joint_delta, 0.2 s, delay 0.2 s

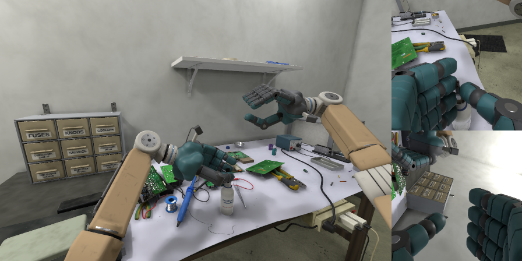R joints 72 74 45 136 -98 -74, 658 -441 350, 35 93 -5, -23 14 96, 34, tips 0 -32 180, 43 28 184, 14 28 184, -14 28 184, -43 28 184. L joints 87 -8 59 67 -87 37, 613 -308 148, -19 -90 -40, -97 23 -5, 2, tips 0 18 180, 43 -10 183, 14 -10 183, -14 -10 183, -43 -10 183. Torso joints 162. Head -22 13. Camera 201 -40 406, 90 -36 -23, -37 -93 0

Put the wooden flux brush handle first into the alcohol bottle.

R500500500500500500499t500500500i500500500m500500500r500500500l500500500 L500500500500500500506t500504500i500497500m500497500r500497500l500497500
